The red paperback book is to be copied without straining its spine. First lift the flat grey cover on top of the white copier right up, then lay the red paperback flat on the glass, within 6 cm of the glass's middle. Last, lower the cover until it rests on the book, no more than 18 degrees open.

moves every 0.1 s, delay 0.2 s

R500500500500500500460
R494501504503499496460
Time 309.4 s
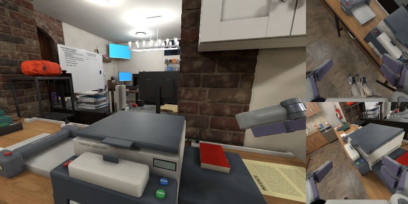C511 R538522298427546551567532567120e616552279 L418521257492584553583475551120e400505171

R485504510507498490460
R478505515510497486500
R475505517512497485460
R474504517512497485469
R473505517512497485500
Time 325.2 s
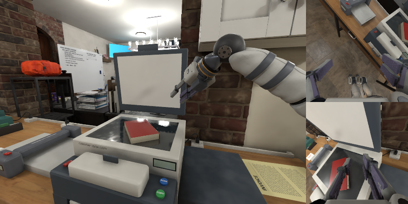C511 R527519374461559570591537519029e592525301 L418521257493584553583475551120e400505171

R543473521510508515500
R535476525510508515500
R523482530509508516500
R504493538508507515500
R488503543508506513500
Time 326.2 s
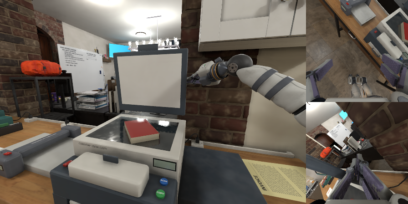C511 R543507403459521589570569516000e594531302 L418521257492584553583475551120e400505171

hold
hold
hold
R496500490499500500500
R493500479497499499500
R490500468493499497500
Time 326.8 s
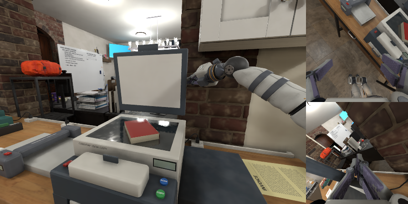C511 R542507404459521589570569516000e593531302 L418521257492584553583475551120e400505171

R484500461488498495500
R480501456485498493500
R477504456483499492500
R478509459482501492500
R479513462482502491500
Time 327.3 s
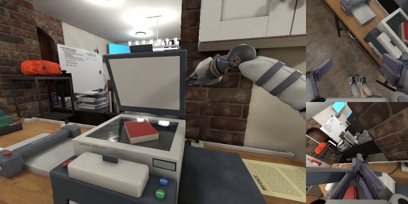C511 R537508389460535585575566507000e595529300 L418521257492584553583475551120e399505170

R480519465482502491500
R481524467481502490500
R481527470481502490500
R483528474481502491500
R484528480482502491500
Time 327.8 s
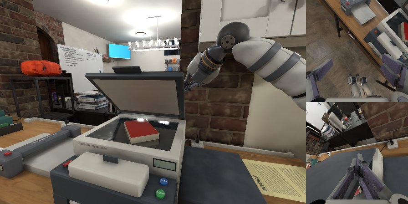C511 R529516371470563571583554487000e590521301 L418521257492584553583475551120e400505171

R486528484484502492500
R489524488487502493500
R491522491489501494500
R493518493492501496500
R494515495496500498500
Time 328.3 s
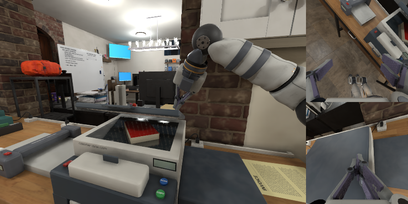C511 R521529361483584552589536471000e581517304 L418521257492584553583475551120e400505171

R496513496498500499500
R496512497
R497508498
hold
hold
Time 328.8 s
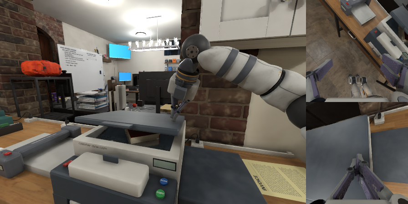C511 R519537359487588545590530468000e579518306 L418521257492584553583475551120e400505171

R501486487500500501540
R505469474502500501540
R509458465503500501540
R512459462503500501540e509481483
R512461462503500501540e511476477
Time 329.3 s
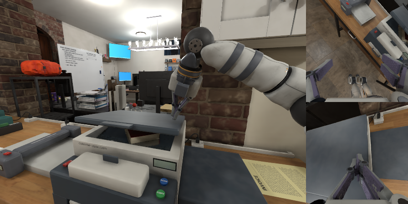C511 R520531354487588546590531468000e580516304 L418522257492584553583475551120e400505170

R511463464503500501540e511474474
R507475476501500500540e506481481
R503490490500500500540
R500499500499500500536
hold
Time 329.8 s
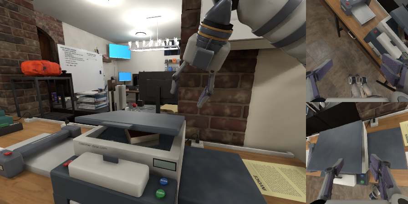C511 R524514337485585551589534470084e585506295 L418521257492584554583475551120e400505171

hold
hold
hold
hold
hold
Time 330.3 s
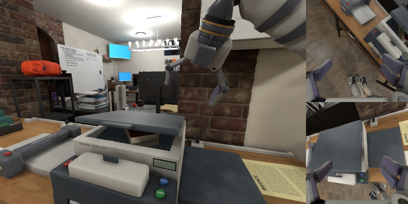C511 R525513337485585550589533470120e585506294 L418521256492584553583475551120e400505171

hold
hold
hold
hold
hold
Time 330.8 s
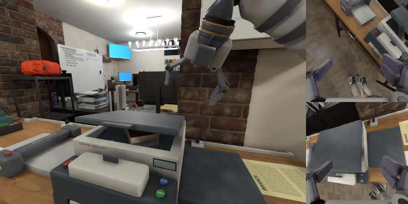C511 R525513337485585550589533470120e585506294 L418521256492584553583475551120e400505171

hold
hold
hold
hold
hold
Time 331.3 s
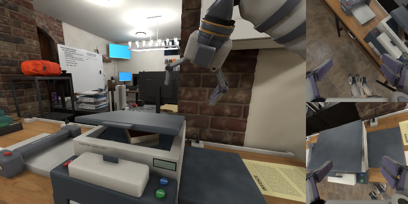C511 R525513337485585550589533470120e585506294 L418521256492584553583475551120e400505171

done
